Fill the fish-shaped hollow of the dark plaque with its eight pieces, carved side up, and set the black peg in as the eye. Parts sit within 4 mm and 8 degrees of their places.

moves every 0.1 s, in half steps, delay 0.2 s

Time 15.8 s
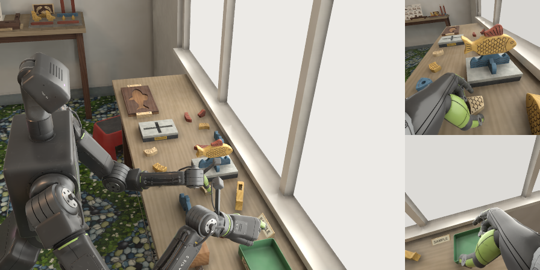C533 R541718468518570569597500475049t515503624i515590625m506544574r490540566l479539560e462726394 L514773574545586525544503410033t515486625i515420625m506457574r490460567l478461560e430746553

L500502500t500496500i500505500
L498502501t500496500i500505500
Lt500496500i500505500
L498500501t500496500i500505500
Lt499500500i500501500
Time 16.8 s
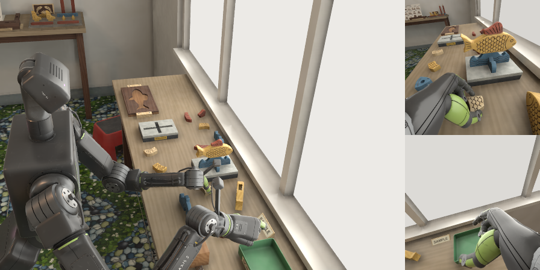C533 R541718468518570569597500475049t515503624i515590625m506544574r490540566l479539560e462726394 L514774574545586525544503410020t515478624i516430625m506457573r490460565l478461559e430746552

L467448499500536500500t501492499m500500497r500500497
L459450497500546500500t501492499i501508499m500500497r500500497
L455456496499554498500t501494499i501505499m500500497r500500497l500500498
L454460495499558498500t499501502i499498502m500500506r500500505l500500505
L460468495500548500500t499501502i499498502e443504557
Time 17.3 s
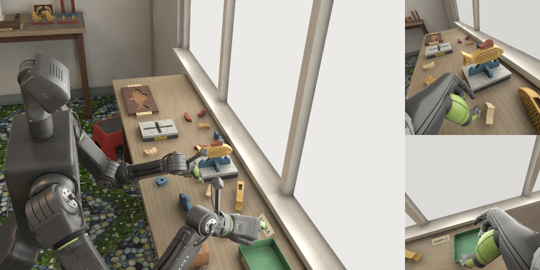C533 R541718468518570570597500475049t515503624i515590625m506544574r490540566l479539560e462726394 L508761573550586511518502402008t516470623i516438623m507457568r490460561l479461555e421750562

L478482498500526500500t499500502i499499502l500500505
Lt499495500i500504500
Lt500494500i501506500
L498498499500500500500t500494500i501506500
Lt500495500i500505500
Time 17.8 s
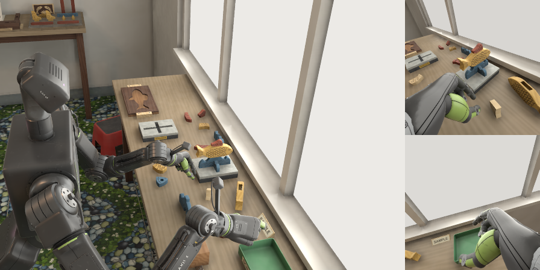C533 R541718468518570569597500475049t515503624i515590625m506544574r490540566l479539560e462726394 L500755571551586493485501401005t515468625i515438626m507457574r490460566l479461560e409751572

Lt500495500i500505500
L499498502t500502500i500499500
L510500501499500510500t500518500i499483500
L521500498498500522500t500527500i499473500
L530500496498502531500
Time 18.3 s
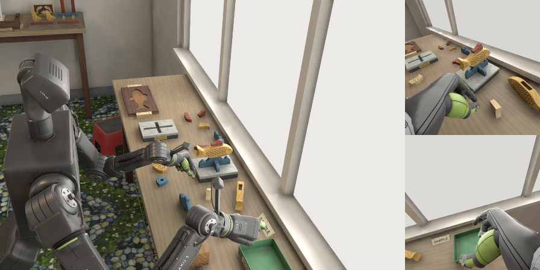C533 R541718468518570569597500475049t515503624i515590625m506544574r490540566l479539560e462726394 L500755571550586493485501401000t515462625i516444626m507457574r490460566l479461560e409751572

L534500497499504535500
L534500497500504537500
L534502497500504537500
L534504497499504535500
L534508497499504535500
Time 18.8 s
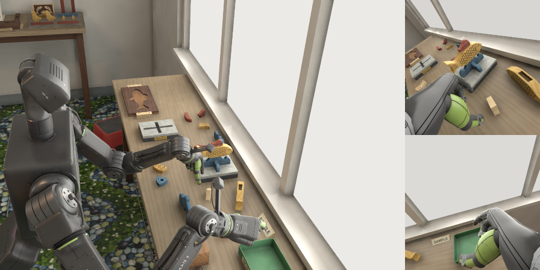C533 R541718468518570569597500475049t515503624i515590625m506544574r490540566l479539560e462726394 L509757570521597492483496402035t515487625i515418626m507457574r490460566l479461560e427744569

L534512497499504535500
L534514497499504535500
L530512498500504531500
L524510496499504525500
L519510497499504518500
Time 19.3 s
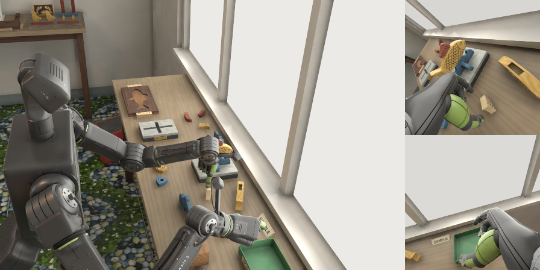C533 R541718468518570569597500475049t515503624i515590625m506544574r490540566l479539560e462726394 L517760569487599491482489402035t515488625i515418626m507457574r490460566l479461560e444730563

L515508500500504515500e530456488
L506502502500502508500e518470497
L499498502
L498498501500500500500
hold
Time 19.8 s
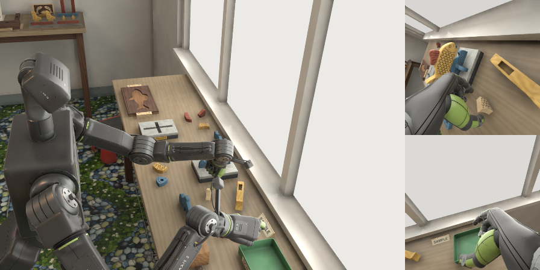C533 R541718468518570569597500475049t515503624i515590625m506544574r490540566l479539560e462726394 L521762569472596491482486403035t515488625i515418626m507457574r490460566l479461560e453718559

hold
L494516500
L491534502
L489538503
L489534501
L490528499
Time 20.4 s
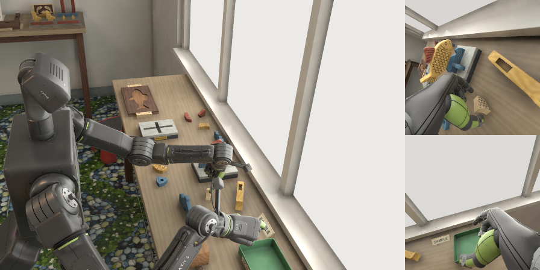C533 R541718468518570569597500475049t515503624i515590625m506544574r490540566l479539560e462726394 L520767569472596492482486403035t515488625i515418626m507457574r490460566l479461560e453720559

L492522500
L496510501
hold
hold
L496498501t500494500i500505500
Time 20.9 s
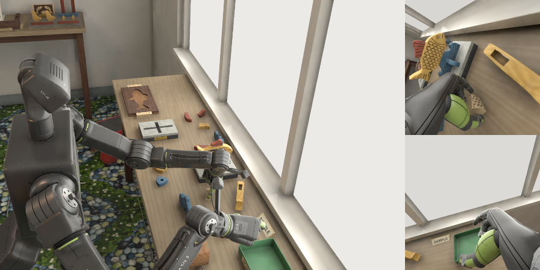C533 R541718468518570569597500475049t515503624i515590625m506544574r490540566l479539560e462726394 L518773569472596492481486403035t515488625i515418626m507457574r490460566l479461560e451723558

L496498501500502500500
Lt500494500
L498496501t500495500i500506500
Lt500496500i500506500
L498498501t500496500i500506500
Lt500495500i500507500
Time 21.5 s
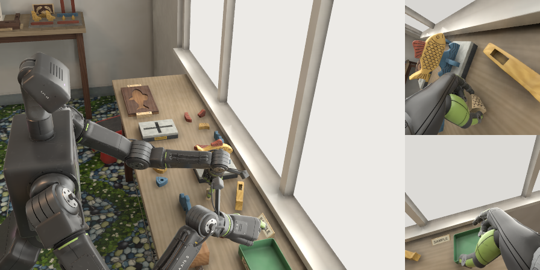C533 R541718468518570569597500475049t515503624i515590625m506544574r490540566l479539560e462726394 L518773569472596492481486403025t515480625i515425626m507457574r490460566l479461560e450724558

Lt500498500i500504500
Lt500495499i500506499l500500499
L496498501499500498500t500491498i501510498m500500497r500499498l500500498
L496492501500500492500t501487497i502513497r500500497l501500497
L493486502500498484500m500500497
L489484503499496473500t501486497i502514496m500500497r500500497l501500497
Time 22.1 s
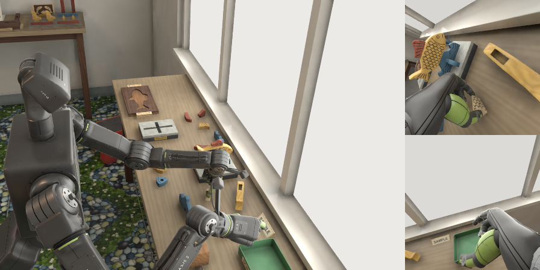C533 R541718468518570569597500475049t515503624i515590625m506544574r490540566l479539560e462726394 L518773569473596492480486403020t515478625i515430626m507457574r490460565l479461559e450724559

L484486504498494462500m500500497r500500497
L482490505498494456500m500500497l500500498
L480494505499496452500m500500497r500500497l500500498e427558532
L480498505500496448500
L480500505500496448500i501513497m500500497r500499497l500499498
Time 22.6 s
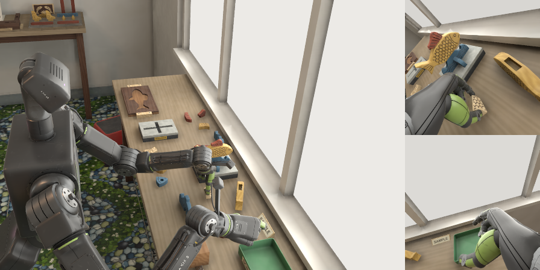C533 R541718468518570570597500475049t515503624i515590625m506544574r490540566l479539560e462726394 L516770569506599490481492402019t515478625i516431625m507457568r491460561l479461555e438737565

L480502505498498448500
L481508503497498449500
L482510503497498451500m500499498r499499499l500499499
L486512506498498454500e424522512
L488514505496500462500
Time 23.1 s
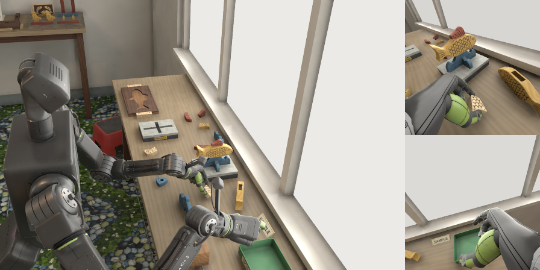C533 R541718468518570569597500475049t515503624i515590625m506544574r490540566l479539560e462726394 L513771569551585489480499402019t515477625i515431625m507457565r491459558l479460553e415750570

L491514504495500472500m500499499r500499499l500499499
L491510502498500483500
L493508502
L496506501
L496506501501500504500
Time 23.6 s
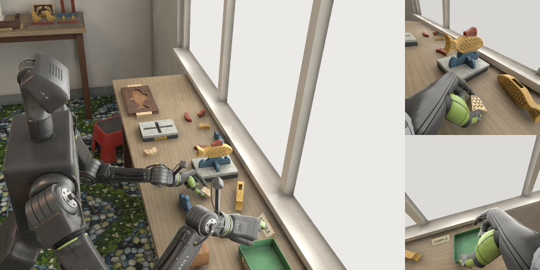C533 R541718468518570569597500475049t515503624i515590625m506544574r490540566l479539560e462726394 L511774570572568487480502402020t515477625i515431625m507455563r490458556l478458551e399754572

L496504501502500507500
L498502499502500507500
L498500499500500506500
hold
hold
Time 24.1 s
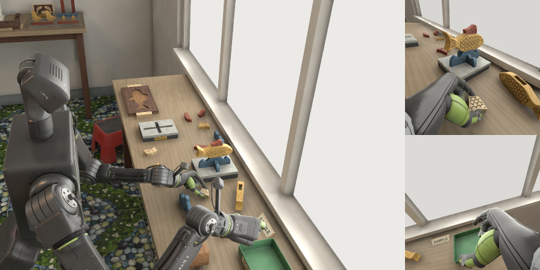C533 R541718468518570569597500475049t515503624i515590625m506544574r490540566l479539560e462726394 L511775570570571488480503402019t515477624i515431625m507455563r490458556l478458551e400754571

hold
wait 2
L500500500
hold
hold
L498500501
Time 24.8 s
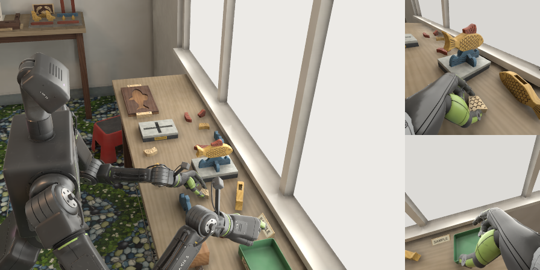C533 R541718468518570569597500475049t515503624i515590625m506544574r490540566l479539560e462726394 L511775570568572488480502402019t515477624i515431625m507455563r490458556l478458551e400754571

hold
R504492501500496500500 L496490501500502500500
R516482502500488500500 L491474502500508500500
R529474502502480499500 L482458503501518498500
R539466502502474499500 L471448507501530498500e467474566
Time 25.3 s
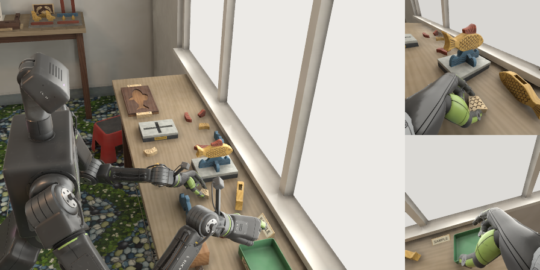C533 R541717468517570570597500476049t515503624i515590625m506544574r490540566l479539560e462726394 L510775570568572488480502402019t515477624i515431625m507455563r490458556l478458551e400754572

R538466504502474499500 L462446508500542500500
R530470504502478501500 L456450509500552500500
R520478503500484500500 L452456508500558500500
L451462505500560500500e447404610
L451466505498560499500e454384607
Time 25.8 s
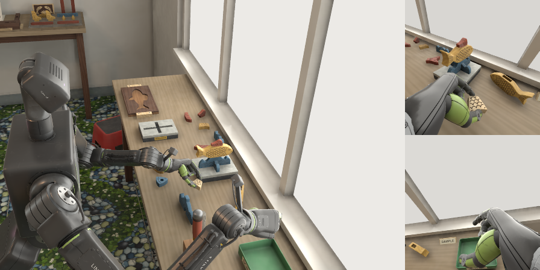C533 R550711469503568573600500496049t515503624i515590625m506544574r490540566l479539560e471719398 L504764571563572470455503411019t515477624i515431625m507455563r490458556l478458551e390746590

L451470505498560501500
L455474504499556502500
L463480504500546500500
L470486504498538499500e499416535
L471486507498536499500e502436523
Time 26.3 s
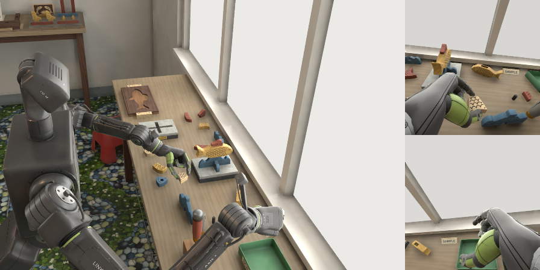C533 R551709469499569573600500501049t515503624i515590625m506544574r490540566l479539560e472718399 L488755571534572440412501452019t515477624i515431625m507455563r490458556l478458551e379716615

L471484507500536500500e497464512
L470486502500536500500e494496500
L469484500498540499500e495510496
L463482498498548499500
L459478499501554498500
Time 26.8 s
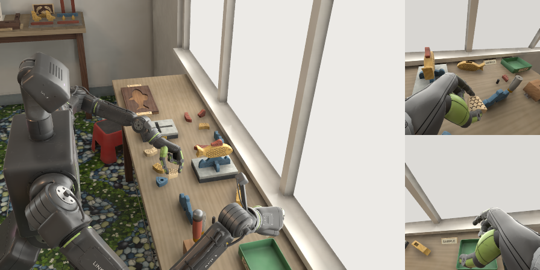C533 R551709469500569573600500501049t515503624i515590625m506544574r490540566l479539560e472718399 L480752573512572432401501483019t515477624i515431625m507455563r490458556l478458551e378703621

L459480499501550498500
L465484501500544500500
L473488501500534500500
L480490499500524500500
hold
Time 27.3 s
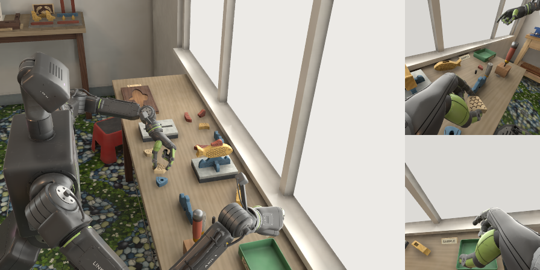C533 R551709469500569573600500501049t515503624i515590625m506544574r490540566l479539560e472718399 L469748573482572433404501527019t515477624i515431625m507455563r490458556l478458551e381706620

L496496499500504500500
hold
hold
hold
Lt500487497r500499499
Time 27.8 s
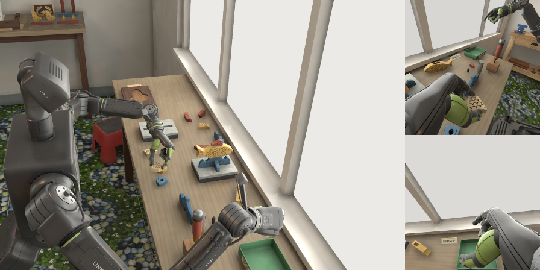C533 R551709469500569573600500501049t515503624i515590625m506544574r490540566l479539560e472718399 L466747573475572435407501537019t515477624i515431625m507455563r490458556l478458551e382707619

R499498496
L499498498
hold
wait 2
B500501500
B499504499
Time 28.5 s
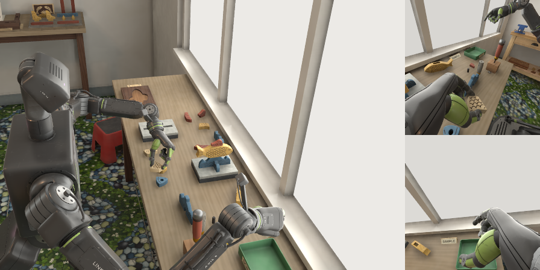C533 R551709469500569573600500501049t515503624i515590625m506544574r490540566l479539560e472718399 L466747573475572435407501537019t514477624i515431625m507455563r490457556l478458551e382707619

R498498499 B498508497
B497513496
B497517495
B496522493
B495526491
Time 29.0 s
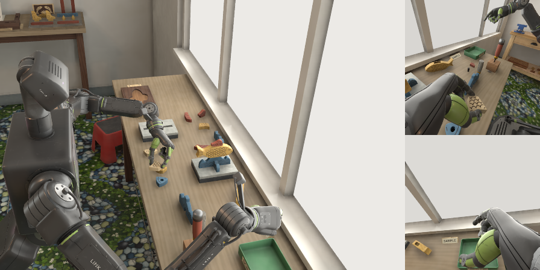C533 R549709470500568573600500500049t515503624i515590625m506544574r490540566l479539560e470718401 L465747575474572436407500538019t514477624i515431625m507455563r490457556l478458551e382707622

B494530491
B494534490
B493538488
B492541487
R498498502 B492544486
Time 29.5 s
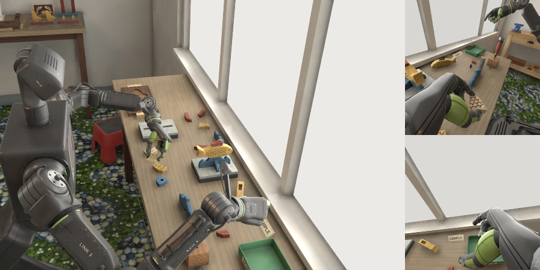C533 R542709480503568573600500496049t515503624i515590625m506544574r490540566l479539560e460718412 L461747588472572437409500541019t514477624i515431625m507455563r490457556l478458551e379707636

B492547485
B491551484
B490554483
B489557482
B489559481
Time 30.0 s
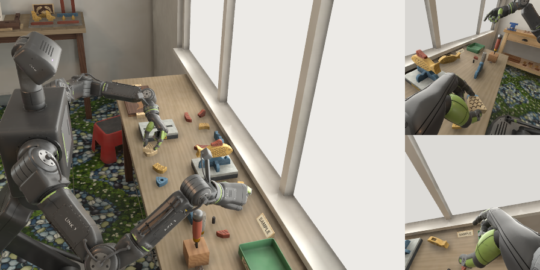C533 R530709495507568573600500491049t515503624i515590625m506544574r490540566l479539560e445718431 L456747607468572438411500546019t514477624i515431625m507455563r490457556l478458551e377707660

B489562481
B489563480
B488566479
B488567479
B488569479
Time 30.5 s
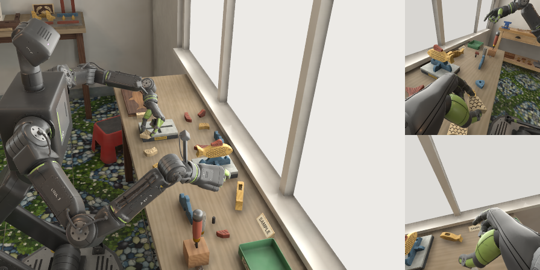C533 R516709516512569572599500483049t515503624i515590625m506544574r490540566l479539560e427718458 L450747633464572441415501553019t514477624i515431625m507455563r490457556l478458551e375707691

B488568479
B487569478
B487570478
B488570478
B488570478
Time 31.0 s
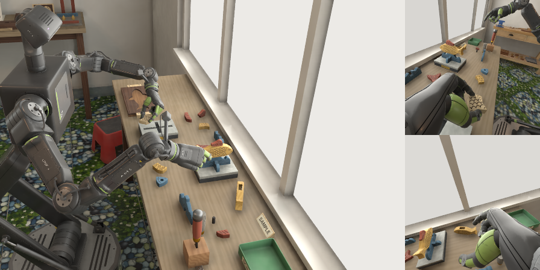C533 R503709538518569571597500476049t515503624i515590625m506544574r490540566l479539560e408718490 L446747660459572444419500559019t514477624i515431625m507455563r490457556l478458551e376707726

B488569478
B488569478
B488567479
B488567479
B488565479
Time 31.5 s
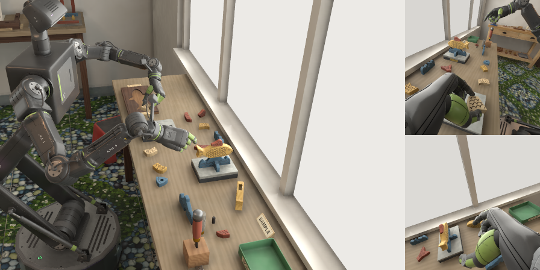C533 R490709566524569569594500467049t515503624i515590625m506544574r490540566l479539560e392718524 L444747693454572448425501566019t514477624i515431625m507455563r490457556l478458551e381707762

B488563480
B489561481
B490559482
B490556483
B490554483
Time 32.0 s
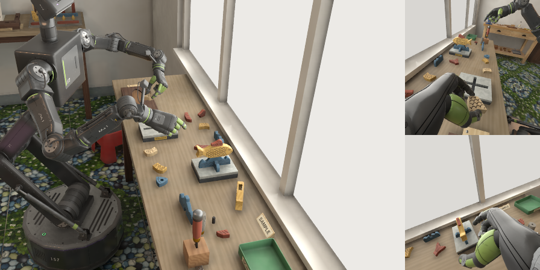C533 R480709591529569567592500460049t515503624i515590625m506544574r490540566l479539560e380718557 L445747721450572451430501572019t514477624i515431625m507455563r490457556l478458551e387707794

B490550484
B491547485
B492544486
B493541487
B493537488
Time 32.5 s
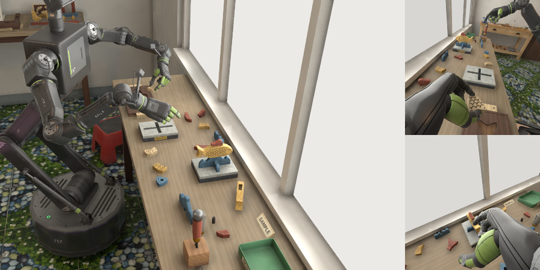C533 R474709611533569565589500454049t515503624i515590625m506544574r490540566l479539560e372718584 L447747743448572454435501576019t514477624i515431625m507455563r490457556l478458551e394707821

B494533490
Lt502487497 B494529491
B495525492
B496521493
B497516495
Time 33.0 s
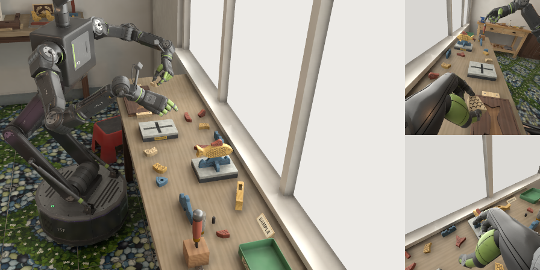C533 R471709625536569563587500451049t515503624i515590625m506544574r490540566l479539560e368718602 L450747757446572456438501578019t515477624i515431625m507455563r490457556l478458551e399707838

B498512496
B498508497
hold
hold
hold
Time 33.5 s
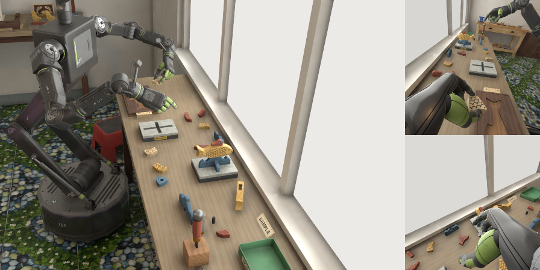C533 R470709630537569563586500449049t515503624i515590625m506544574r490540566l479539560e366718610 L451747763445572457439501579019t515477624i515431625m507455563r490457556l478458551e402707846

hold
hold
hold
L486506495500506500500
L474514488500512500500
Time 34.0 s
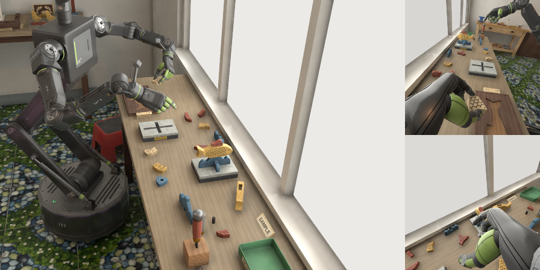C533 R470709629537569563586500449049t515503624i515590625m506544574r490540566l479539560e366718610 L450747762445572458439500579019t515477624i515431625m507455563r490457556l478458551e402707846

L462522481498516501500
L451530478498520499500
L441538473498526499500
L436544470498528501500
L441542473498526501500
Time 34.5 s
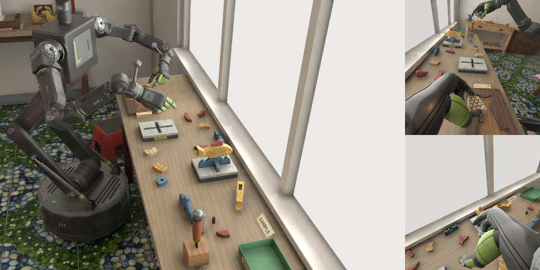C533 R470709629537569563586500449049t515503624i515590625m506544574r490540566l479539560e366718610 L441753759440572465451502587019t515477624i515431625m507455563r490457556l478458551e402711844

L448538477500522500500
L462532483500516500500
L476526488500510500500
L488514495
L496504499500502500500
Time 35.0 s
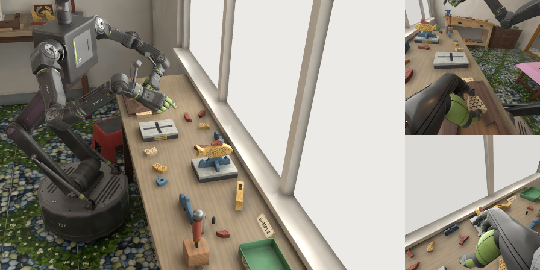C533 R470709629537569563586500449049t515503624i515590625m506544574r490540566l479539560e366718610 L427763753433571477470502595019t515477624i515431625m507455563r490457556l478458551e402719840

hold
hold
L505502503497500511500
L511508503496500522500
L509512502497500518500
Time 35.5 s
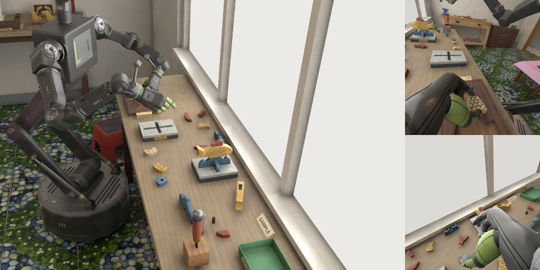C533 R470709629537569563586500449049t515503624i515590625m506544574r490540566l479539560e366718610 L426765752432570478471502596019t515477624i515431625m507455563r490457556l478458551e403720839

L502512501
L498514501
L496516501
L498516501
L500514500
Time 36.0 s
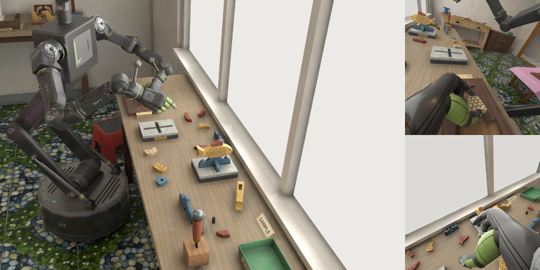C533 R470709629537569563586500449049t515503624i515590625m506544574r490540566l479539560e366718610 L428768753425562477471501596019t515477624i515431625m507455563r490457556l478458551e404724835

L500512500
L498510501t500487497
hold
L500502500
hold
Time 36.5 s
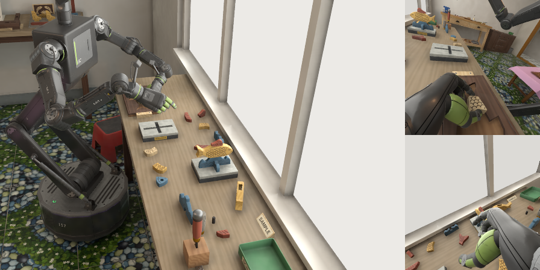C533 R470709629537569563586500449049t515503624i515590625m506544574r490540566l479539560e366718610 L428772753425562477471501596019t515477624i515431625m507455563r490457556l478458551e404726834

Lt500491498i501510498
Lt500493499i501508499
L498498501t500497500i500503500
L498496501t500501500i500499500
Lt500503500i500497500
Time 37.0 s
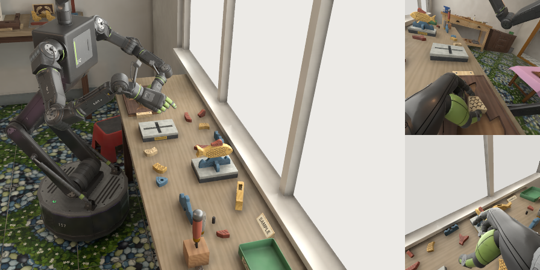C533 R470709629537569563586500449049t515503624i515590625m506544574r490540566l479539560e366718611 L428773753426563477471501596020t515477624i515431626m507455563r490457555l478458551e404726834

L498494501t500505500i500495500
L498488501t501516499i501483499m500501505r500501504l501502502
L499482502t501515500m500502507l500501503
L499472502t500511500m500501508r500502507l501502506
L501466498i500496500m500500506r500501504l500501505
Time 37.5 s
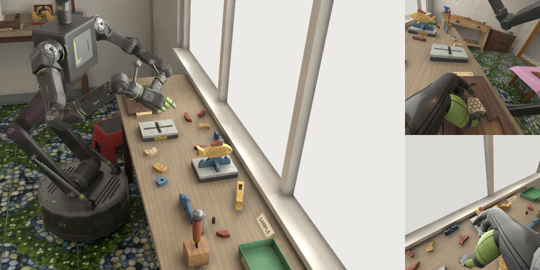C533 R470709629537568563586500449049t515503624i515590625m506544574r490540566l479539560e366718611 L428771753425563477471501596036t515488624i515419626m507456565r490458557l479459552e404725834

L518466491499492498500m500500505l500501502
L538470481501480496500r500500502l500500502
L560476471503470495500e515494494
L579482462503462495500r500500502e521498486
L593488454502456493500r500500502l500500502e523504479
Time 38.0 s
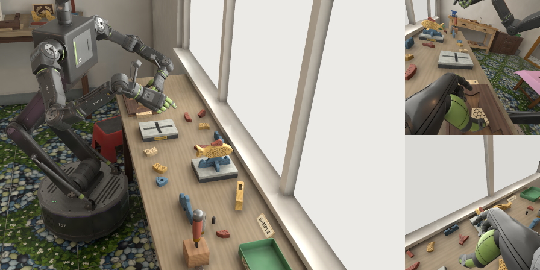C533 R470709629537569563586500449049t515503624i515590625m506544574r490540566l479539560e366718610 L434763749429564470462501592046t515495625i515412625m507457574r490459563l478461557e405723835

L602492447504452493500
L604494447506450492500
L604496447506450492500r500500501
L606496446507448494500
L604498447507448496500
